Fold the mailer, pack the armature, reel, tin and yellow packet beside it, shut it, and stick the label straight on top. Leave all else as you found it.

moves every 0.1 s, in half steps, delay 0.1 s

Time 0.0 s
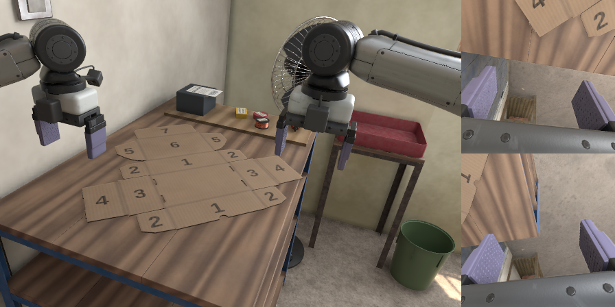C528 R538570381500600500594500465094e600530328 L432580393500600500594500465094e370554344

hold
R500496500 L500496500
R500486500e500486500 L500486500e500486500
R500472500e500470500 L500472500e500470500
R500458500e500460500 L500458502e500458500
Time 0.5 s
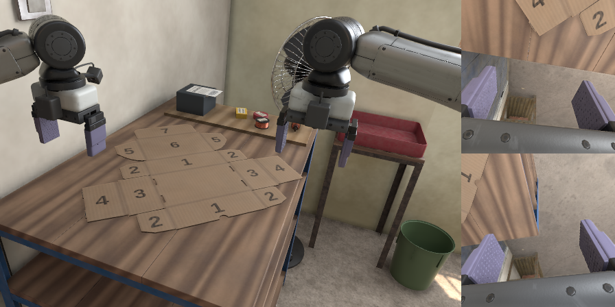C528 R538568381500600500594500465094e600529329 L432577393500600500594500465094e370553344

R500450500e500454500 L500450500e500454502
R500448500e500452502 L500446500e500454502
R500454500e500456500 L500454500e500456502
R500458500e500458500 L500460500e500458500
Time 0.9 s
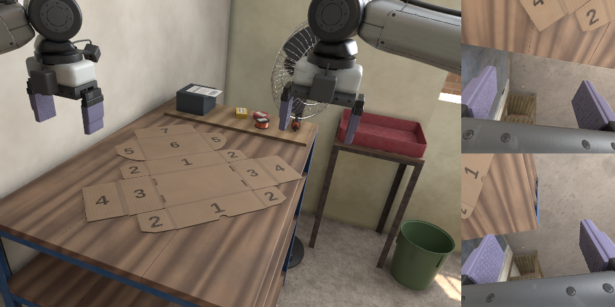C528 R538557381500600500594500465094e600520329 L432566393500600500594500465094e370543344

R500460500e500458500 L500460500e500458500
R500458500e500458500 L500458500e500458500
R500460500e500460500 L500460500e500460500
R500460500e500460500 L500460500e500460500
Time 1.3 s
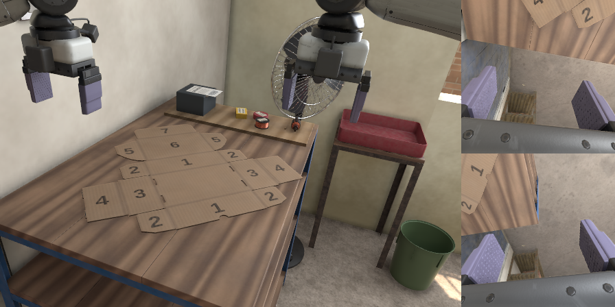C528 R538548381500600500594500465094e600511329 L432557393500600500594500465094e370534345

R500460500e500460500 L500460500e500460500
R500460500e500460500 L500460500e500460500
R500464500e500462500 L500464500e500462498
R500476500e498468498 L500476500e501466496
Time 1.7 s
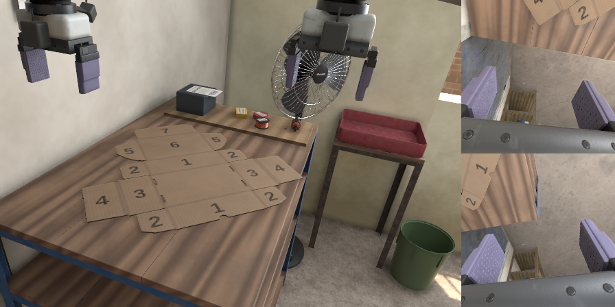C528 R538539381500600500594500465094e600502329 L432549393500600500594500465094e370525345

hold
hold
hold
hold
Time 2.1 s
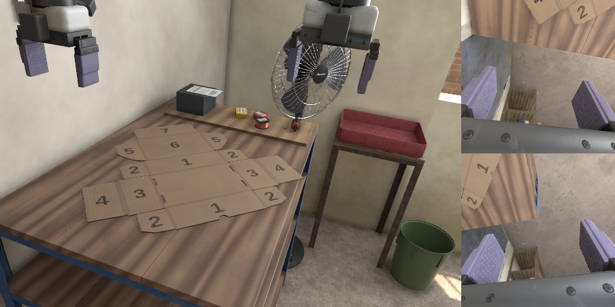C528 R538538381500600500594500465094e600498328 L432547393500600500594500465094e370521344

hold
R496504491500500500460 L507502495500500500460
R490510482500502500460 L514508491500502500460e501494506
R484520468500504500460 L526514485498504502460e502490513
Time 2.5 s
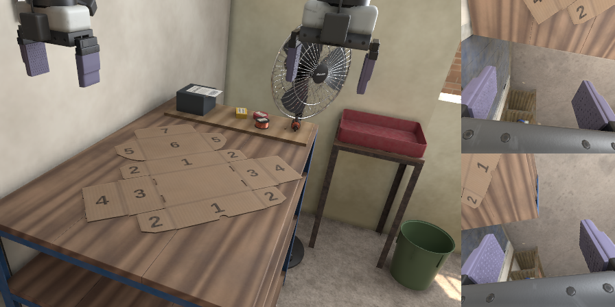C528 R537538380500600500594500465094e600498328 L433547392500600500594500465094e370521344

R478526457500504500500 L533518480498504502500e507492518
R471534441500506500460 L547524471498504502500e512496521
R464542427500506500460 L556532465496506501460e519498526
R457550413500508500460 L568538459496508501460e530504531
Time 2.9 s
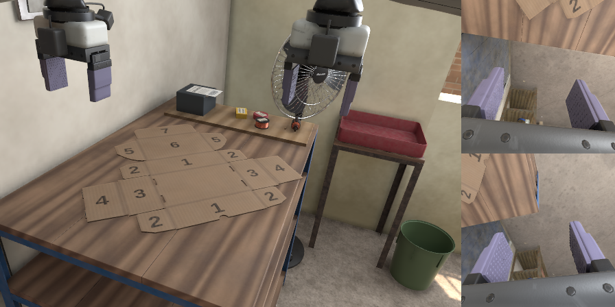C528 R532544369500600500592500461067e601503326 L441552387498600498592501462073e372520347

R452556406500508500460 L575542454493508503460e545524528
R451558402500508500460 L582544449493510503460e556532528
R451558402500510502460 L584548448493510503460e565542523
R451556402498510502464 L584548448495510503460e569540522
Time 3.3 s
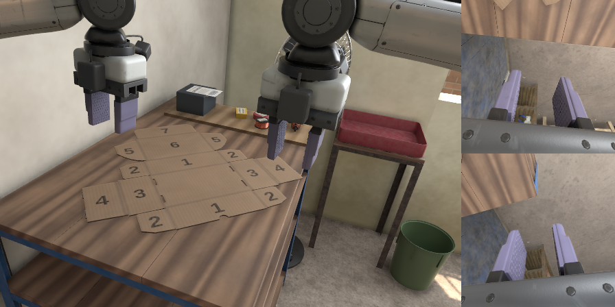C528 R521556349500600501590500456031e598513322 L458561377496600494590501456037e381524354

R451558400498508500500 L585548446495510503467e571536521
R449558402500508500500 L584546448493510503500e577540514
R449558402500510500500 L584546448494510501500e579538512
R451558402500510500500 L585548446494510501500e581530515
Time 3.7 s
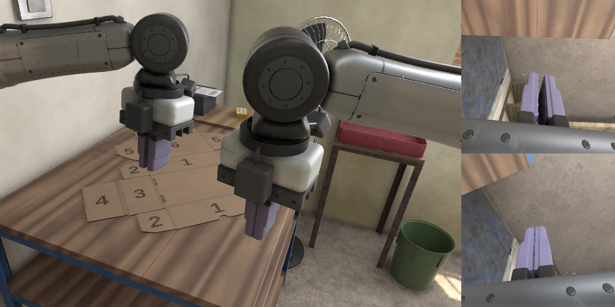C528 R510569328500600500586500450000e592527317 L476572366493599490586501449001e397533358

R451558402500508500500 L584546450495510503500e584530507
R451558402500508500500 L584546450495508503500
R453556402500510500500 L579544451493508503500
R455552411500508502500 L568540455493508503500
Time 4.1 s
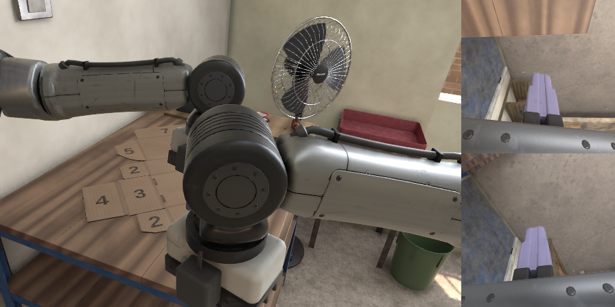C528 R500582306501600500583500444000e582541308 L494582354490599487582501443000e415540359

R459544422500506502500e459542459 L561532463496508501500
R466536436500506500500e466532468 L551526470
R474530450500506500500e473524472 L539522477498504500500
R481522463 L526516483
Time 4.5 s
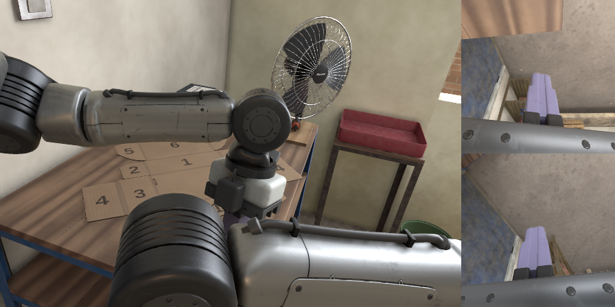C528 R492591290500600501580500439000e573551299 L507589347488598484580500440000e429545356

R488514477 L518510490500502500500
R494506491
hold
R500500500
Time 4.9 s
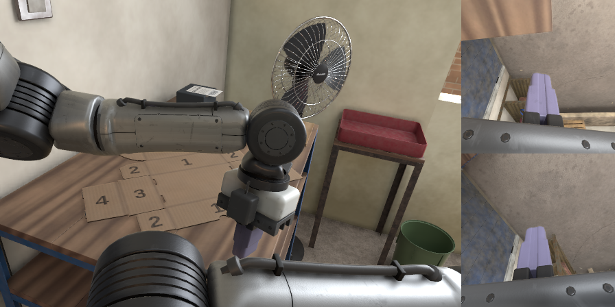C528 R489594286500600500579500439000e570553295 L510591345487598484579500438000e434547354

L500500500
hold
B503500504
R500500500500502500500 B509500512
B517500522
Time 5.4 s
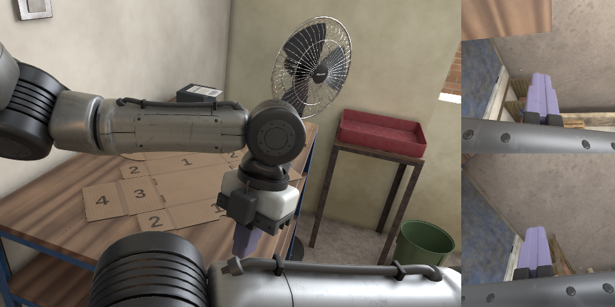C528 R489594286500600500579500439000e570553296 L510591345488598484579500439000e434547354

R501498504500500500500 B524500531
B531499539
B537497546
B544496553
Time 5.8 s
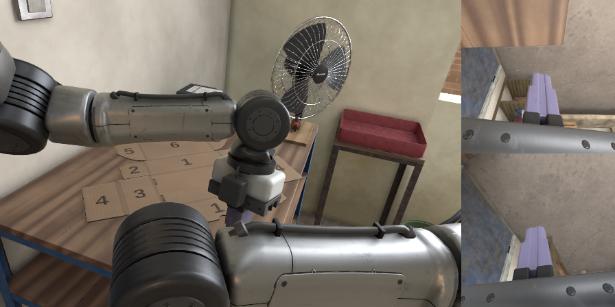C528 R491594295500600500584500446000e571553312 L506591356489598483584500446000e430547358

B549494560
R497500504 B555491566
B559487571
B562483574
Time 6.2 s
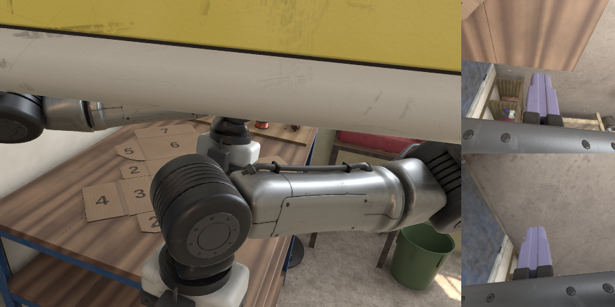C528 R495594315500600500592500461000e571553345 L499591377492598481592500461000e424547366

B565479578
B565474579
B565469580
B563466580
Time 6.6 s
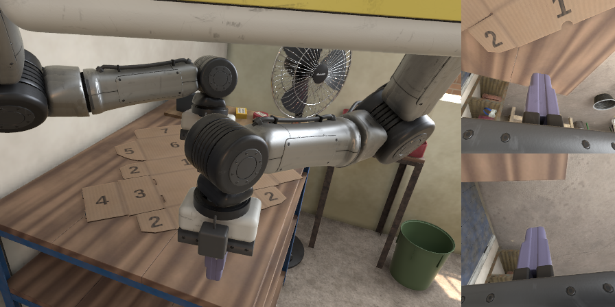C528 R501594342500600500599500484000e568553388 L491591403497598480599500484000e420547375

B560463580
B555460578
B551459575
B546459571
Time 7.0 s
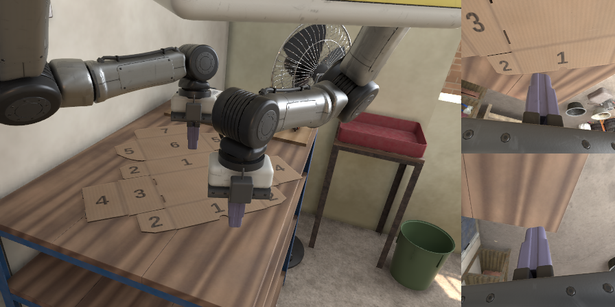C528 R508594368500600500600500507000e562553430 L484591426501598480600500508000e421547381

B539460566
B533462561
L501502496498500500500 B527466554
L498500498 B522470546
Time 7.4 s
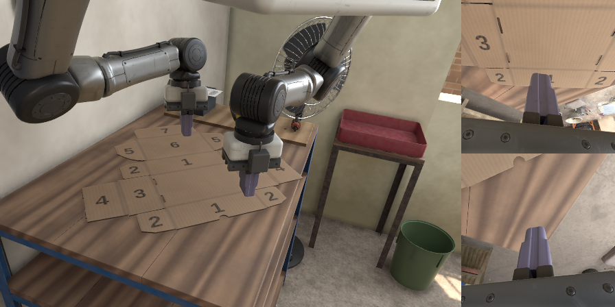C528 R514594389500600500596500527000e554553460 L479591441506598481596500528000e426547384

B517474539
B513479531
B509485522
B505491514
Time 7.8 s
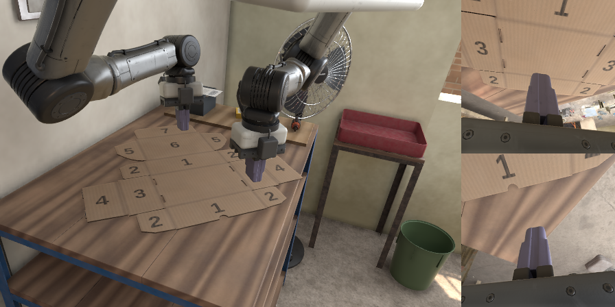C528 R518594401500600500592500539000e549553476 L476591447508598481592500539000e431547385

hold
hold
hold
hold
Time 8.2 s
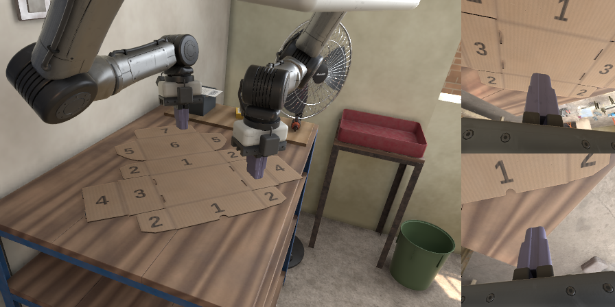C528 R518594403500600500591500541000e547553479 L475591448509598481591500541000e432547385

hold
hold
R500500500500502500500 L502502500
R500504500500508500500 L508512500496500499500
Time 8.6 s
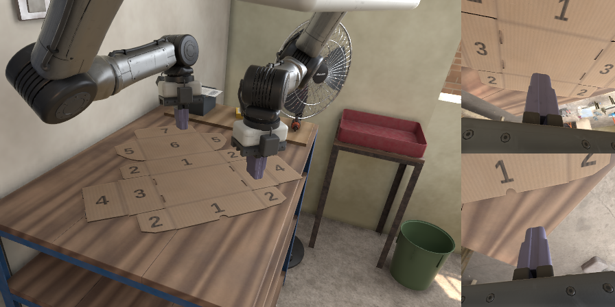C528 R518594403500600500591500541000e547553479 L475591448509598481591500541000e432547385

R498508500500516500500 L519524498491500496500
R498516500500530500500 L533542497485500493500
R496522499500544500500 L544560495480500490500
R496528499500556500500e541518478 L554574495476498489500
